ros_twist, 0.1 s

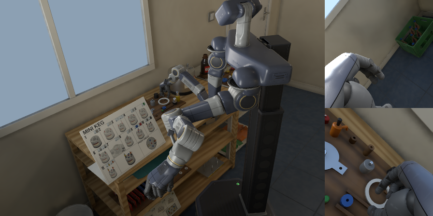R 387 -470 102, -1 -1 -100, 74 -67 0, 12, tips 15 28 124, 15 66 125, 6 44 74, -10 40 66, -21 39 60. L 445 502 258, 0 0 -100, -95 -33 0, 45, tips 15 -17 124, 24 -76 126, 7 -77 125, -10 -40 66, -21 -39 60. Base. Camera 406 1125 979, 1 -85 -52, -100 4 -8

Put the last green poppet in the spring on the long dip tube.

right_twist: {linear: {x: 0.056, y: 0.148, z: -0.108}, angular: {x: 0.06, y: 0.04, z: 0.35}}
right_gripper: {position: 0.012}
right_thumb: {thumb_x: 0.000, thumb_y: 0.000, thumb_z: 0.000}
right_index: {index_x: 0.000, index_y: 0.000, index_z: 0.000}
right_middle: {middle_x: 0.000, middle_y: 0.000, middle_z: 0.000}
right_ring: {ring_x: 0.000, ring_y: 0.000, ring_z: 0.000}
right_little: {little_x: 0.000, little_y: 0.000, little_z: 0.000}
left_twist: {linear: {x: 0.000, y: 0.000, z: 0.000}, angular: {x: 0.00, y: 0.00, z: 0.00}}
left_gripper: {position: 0.044}
left_thumb: {thumb_x: 0.000, thumb_y: 0.000, thumb_z: 0.000}
left_index: {index_x: 0.000, index_y: 0.000, index_z: 0.000}
left_middle: {middle_x: 0.000, middle_y: 0.000, middle_z: 0.000}
left_ring: {ring_x: 0.000, ring_y: 0.000, ring_z: 0.000}
left_little: {little_x: 0.000, little_y: 0.000, little_z: 0.000}
cmd_vel: {linear: {x: 0.000, y: 0.000}, angular: {z: 0.00}}
